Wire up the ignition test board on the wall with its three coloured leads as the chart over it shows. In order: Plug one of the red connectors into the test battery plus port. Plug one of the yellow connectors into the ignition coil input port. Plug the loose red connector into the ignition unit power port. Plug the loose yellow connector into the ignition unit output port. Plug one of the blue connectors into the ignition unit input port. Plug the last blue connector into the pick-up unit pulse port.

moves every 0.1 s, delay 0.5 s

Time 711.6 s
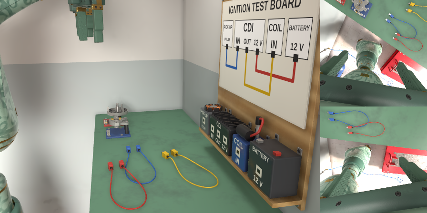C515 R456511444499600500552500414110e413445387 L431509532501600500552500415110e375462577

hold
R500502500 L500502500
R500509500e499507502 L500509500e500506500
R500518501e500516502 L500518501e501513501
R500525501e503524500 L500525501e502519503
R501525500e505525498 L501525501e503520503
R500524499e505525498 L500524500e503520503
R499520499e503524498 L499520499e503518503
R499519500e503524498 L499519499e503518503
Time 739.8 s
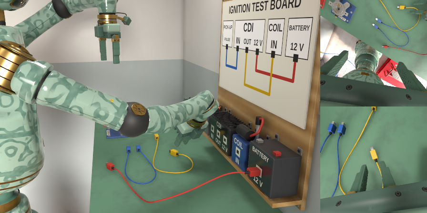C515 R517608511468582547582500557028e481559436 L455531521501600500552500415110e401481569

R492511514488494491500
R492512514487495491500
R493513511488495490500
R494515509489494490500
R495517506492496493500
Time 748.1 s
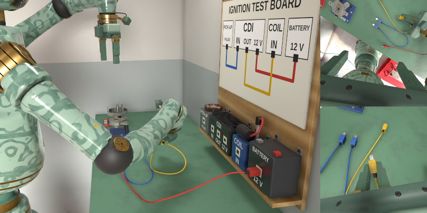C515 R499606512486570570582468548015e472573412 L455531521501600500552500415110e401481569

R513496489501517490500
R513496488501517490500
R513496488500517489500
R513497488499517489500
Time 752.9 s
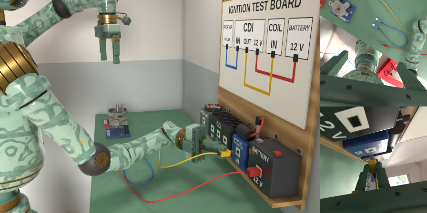C515 R546590450571500430500400500015e454589439 L455531521501600500552500415110e401481569

R500499499
R500499498
hold
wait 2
R501500500
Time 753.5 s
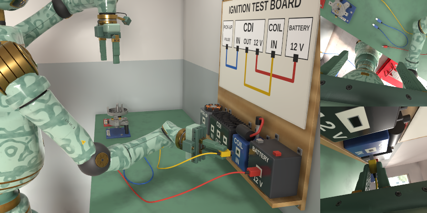C515 R546590450571500430500400500015e454589439 L454531521501600500552500415110e401481569

R502500500
R503499500
R504499501
R505499501
R505499501
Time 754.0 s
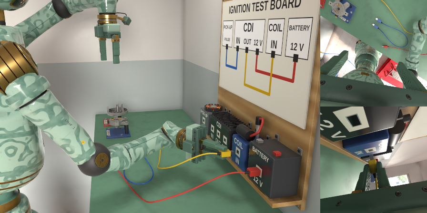C515 R546590450571500430500400500015e454589439 L454531521501600500552500415110e401481569

R505499501
R505499501
R505499501
R506500501
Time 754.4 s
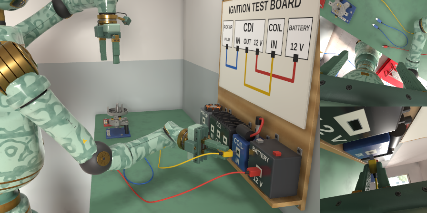C515 R547590450571500430500400500015e455588439 L454531521501600500552500415110e401481569

R507500502
R507500502
R508500502
R510500502
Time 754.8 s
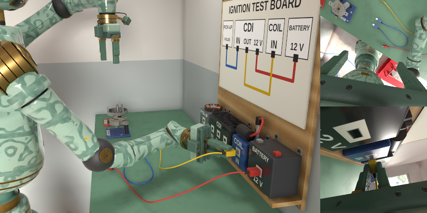C515 R549590450571500429500400500015e457586441 L454531521501600500552500415110e401481569

R511500502
R501500500500500500500
R501500500500499500500
hold
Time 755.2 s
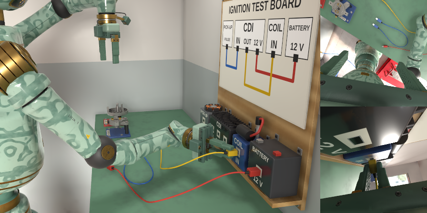C515 R551590450570500429500400500015e458585442 L454531520501600500552500415110e401481569

hold
hold
hold
R500500501500498500500
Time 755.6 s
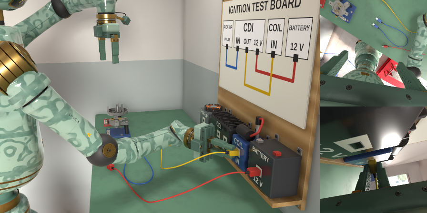C515 R552590451570500428500400500015e459584443 L454531521501600500552500415110e401481569

R498500500
hold
hold
hold
hold
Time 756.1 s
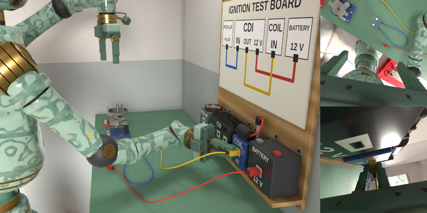C515 R552590451570500429500400501015e459584443 L454531521501600500552500415110e401481569

R499499500500500500500
hold
hold
hold
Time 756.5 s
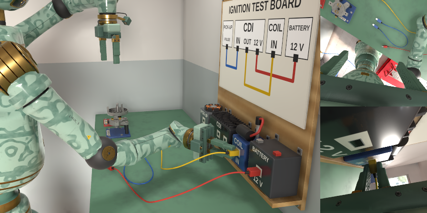C515 R552590450571500430500400500015e458585441 L455531521501600500552500415110e401481569

R499499500500500500513
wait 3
R496500503
R488501510501500500500
R482501516503497500500
R482501517506491501500
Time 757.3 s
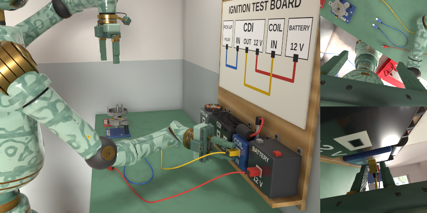C515 R552590450571500430500400500028e458585441 L454531521501600500552500415110e401481569

R484501516508486502500
R486501514509483503500
R487500513509483503500
R487500512510483503500
R486500511509484504500
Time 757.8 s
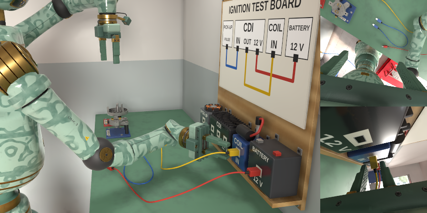C515 R548590454572501431500400498028e455587442 L455531521501600500552500415110e401481569

R485501511509483505500
R485500511509483505500e491504472
R484500510509484505500e493502472
R484500510508484506500
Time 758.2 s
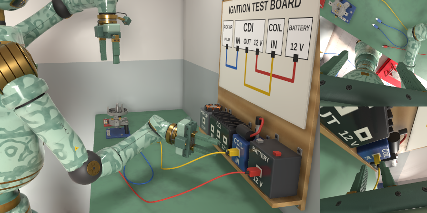C515 R541591460586512450506401486028e448593433 L454531521501600500552500415110e401481569

R484500510507483507500
R483500509507483507500
R482500509507483508500
R482500509507483508500
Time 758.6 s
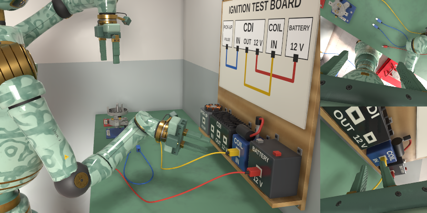C515 R535591465594524474518405476028e443596423 L454531521501600500552500415110e401481569

R482500509507483508500
R481500508506484509500
R480499508505483509500
R480499508505483509500
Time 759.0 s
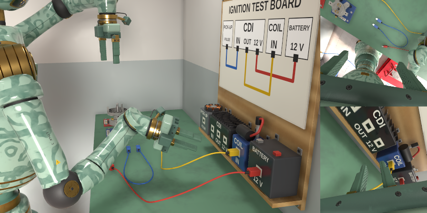C515 R528591469594534500533410471028e440596412 L454531521501600500552500415110e401481569

R481499508505483510500e511482471
R481500508504484510500e513480473
R480500508503483510500
R479500507503483511500
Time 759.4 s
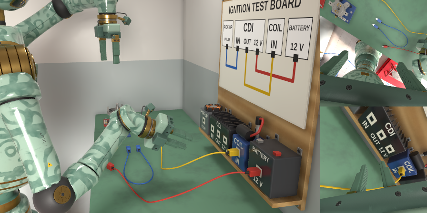C515 R520591473586544526550418473028e439593401 L454531521501600500552500415110e401481569

R479499506502483511500
R479499506502483511500
R479499507501484511500
R479499506501484511500
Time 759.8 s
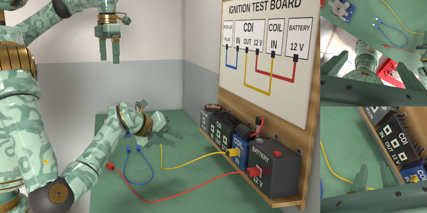C515 R512591476570552548566427482028e443587389 L454531521501600500552500415110e401481569

R479499506500483511500
R479499505499483511500e515481495
R479499504499483511500e513486499
R478499504498484511500
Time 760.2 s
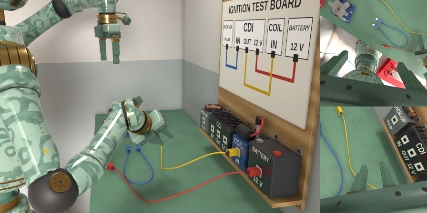C515 R503591479548560564579439498028e449577380 L454531521501600500552500415110e401481569

R478499504497483511500
R479498504497483510500
R479498503497484510500
R478498503496484510500
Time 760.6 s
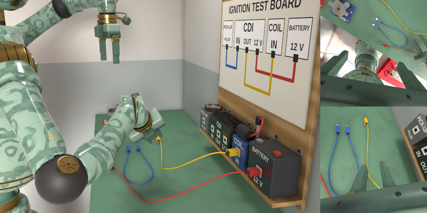C515 R493591482522565573586452518028e455568376 L454531521501600500552500415110e401481569

R478499503495483510500
R478499502494483510500
R478498502494483509500
R478498501493484509500
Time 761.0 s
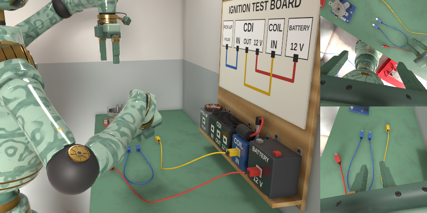C515 R484590484494569572585466540028e460564378 L454531521501600500552500415110e401481569

R478498501493484509500
R479498501493486507500
R481498502495489505500
R486498502497494503500
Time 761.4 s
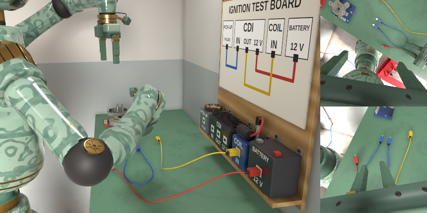C515 R475590485467571563577481561028e466563384 L454531521501600500552500415110e401481569

hold
R498499500
hold
hold
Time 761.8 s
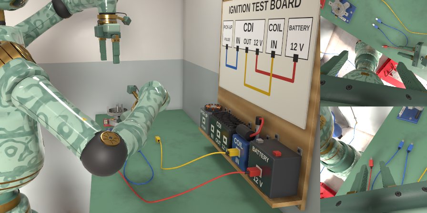C515 R466589485447571546562496578028e472563392 L455531521501600500552500415110e401481569

hold
hold
R499500500
R499500501
hold
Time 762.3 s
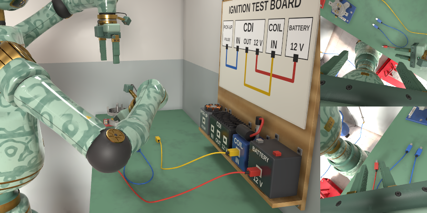C515 R462589486442571541558500581028e473563394 L454531521501600500552500415110e401481569

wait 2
R500510499
R500522499
R500531500
R500533500
R500531499
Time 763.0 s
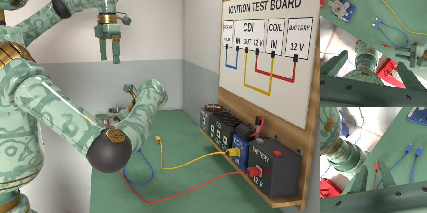C515 R462589486442571541558500581028e473563395 L454531521501600500552500415110e401481569

R500526499
R500519500
R500514500
R500508500
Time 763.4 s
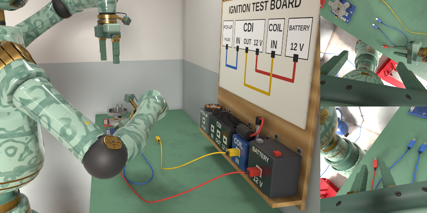C515 R462598486442570541558500581028e471566395 L454531521501600500552500415110e401481569

hold
hold
hold
R494504502500505500500e491507496
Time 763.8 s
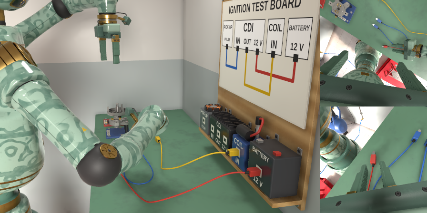C515 R462609486442570541558500581028e468571395 L454531521501600500552500415110e401481569

R487510504500511500500
R484515506500515500500
R485516507500515499500
R488516508500510499500
R491514508500505500500
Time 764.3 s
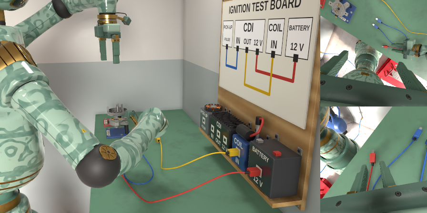C515 R462610486442570541558500581028e467572395 L454531521501600500552500415110e401481569

R494512507
R495509505
hold
R498501501
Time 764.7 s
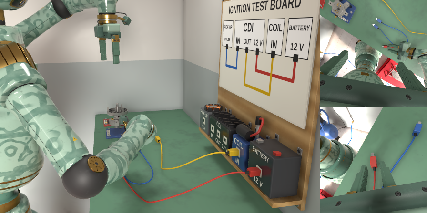C515 R457615488451571551572500569028e460577391 L454531521501600500552500415110e401481569

hold
R500499500500500500472
R500499500
hold
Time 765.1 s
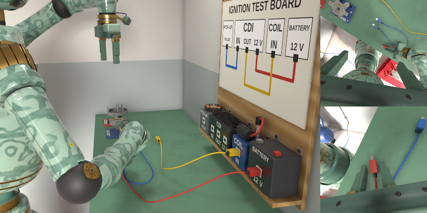C515 R454621491453571553575500566028e457580393 L454531521501600500552500415110e401481569

hold
hold
hold
R501488500500501499500
